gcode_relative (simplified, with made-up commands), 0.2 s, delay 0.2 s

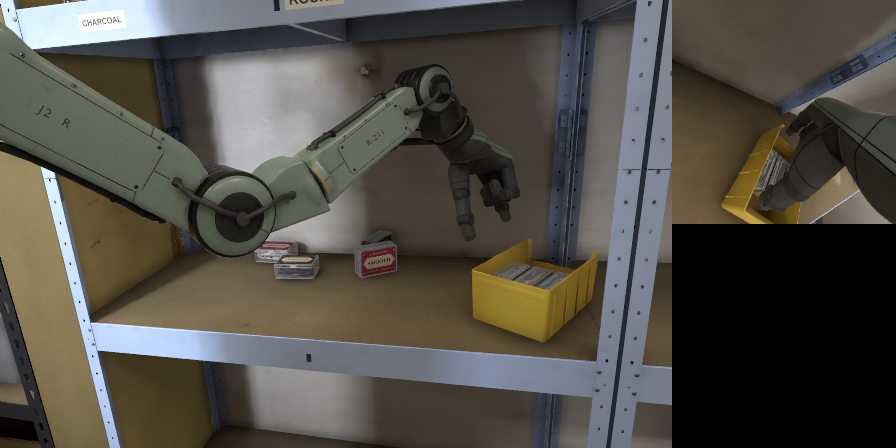R 624 -535 154, -13 -23 -97, 84 -53 2, 70, tips 19 -4 148, 19 117 150, 8 53 90, -13 49 79. Camera -187 -482 397, 92 25 -29, 24 -97 -6

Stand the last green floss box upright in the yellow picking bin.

G91 G1 X-0.2 Y0.9 Z0.0 A0.0 B0.0 C0.0 S69.8
